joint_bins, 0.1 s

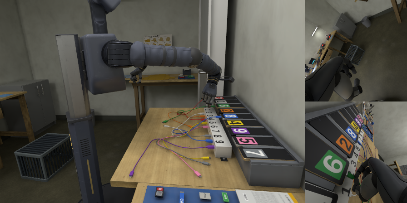R joints 85 13 -114 42 -75 110 -23, 565 -216 80, -18 16 -97, -70 -71 1, 0, tips 15 39 107, 19 51 109, 7 45 62, -10 44 56, -22 42 50. L joints 111 63 -128 111 -95 106 -29, 388 413 147, -18 -7 -98, 34 -94 0, 7, tips 18 -32 107, 18 -62 108, 7 -44 74, -10 -40 66, -21 -39 59. Torso joints 707. Base. Camera -198 -1008 432, 44 86 -28, 88 -47 -5

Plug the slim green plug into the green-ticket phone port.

127 127 128 124 127 128 125 0 128 128 128 128 128 128 128 128 128 128 128 128 128 128 128 128 128 128 128 128 128 128 17 128 128 128 128 128 128 128 128 128 128 128 128 128 128 128 128 128 128 128
